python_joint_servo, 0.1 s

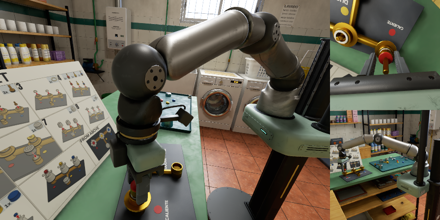R joints -34 65 8 45 -8 71 12, 607 429 946, 0 0 -100, -48 88 0, 40. Torso joints 573. Base. Camera 578 654 1210, -5 -92 -39, -100 2 8
arm.servo_j([-0.596, 1.126, 0.141, 0.789, -0.139, 1.233, 0.205])
arm.gripper.move(0.040)
torso.move(0.573)
base.move(0.000, 0.000, 0.000)

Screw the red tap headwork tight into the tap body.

arm.servo_j([-0.554, 1.132, 0.253, 0.790, -0.246, 1.239, -0.224])
